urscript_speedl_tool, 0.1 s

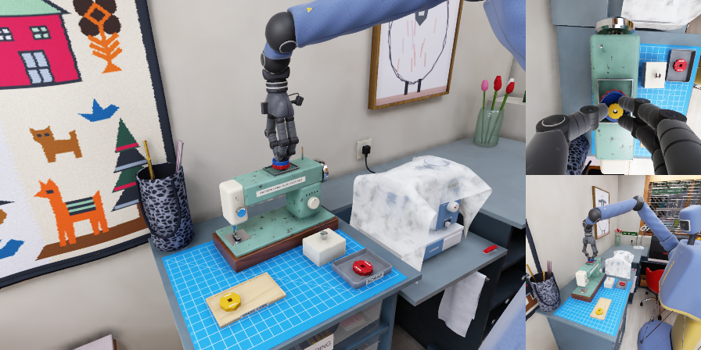R 28 325 909, 0 100 0, 45 0 -89, 14, tips 0 -19 176, 15 17 177, -15 18 178. Camera 1447, -3 40 92, 100 7 0

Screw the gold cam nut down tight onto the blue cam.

speedl(in_tool([0.010, 0.001, -0.001, -0.06, -0.04, 2.00]), a=5)
rq_move(255)
set_thumb([0.000, 0.000, 0.000])
set_index([0.000, 0.000, 0.000])
set_middle([0.000, 0.000, 0.000])
